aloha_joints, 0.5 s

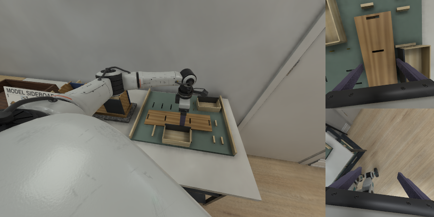R joints 124 80 -93 117 -70 114 -114, 330 -380 1121, 0 0 -100, -42 -91 0, 128. L joints 67 44 -75 82 -106 85 -20, 527 274 843, 2 -3 -100, -83 -55 0, 118. Torso joints 388. Base. Head 43 45. Camera 129 56 1360, 52 48 -71, 68 -73 0
[1.166, 0.766, -1.301, 1.428, -1.843, 1.481, -0.353, 0.92, 2.159, 1.397, -1.626, 2.036, -1.225, 1.986, -1.995, 1.00, 0.388, 0.000, 0.000, 0.000, 0.751, 0.784]

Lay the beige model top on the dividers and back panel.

[1.153, 0.762, -1.305, 1.418, -1.850, 1.466, -0.358, 0.61, 2.159, 1.397, -1.626, 2.036, -1.225, 1.986, -1.995, 1.00, 0.388, 0.000, 0.000, 0.000, 0.749, 0.784]
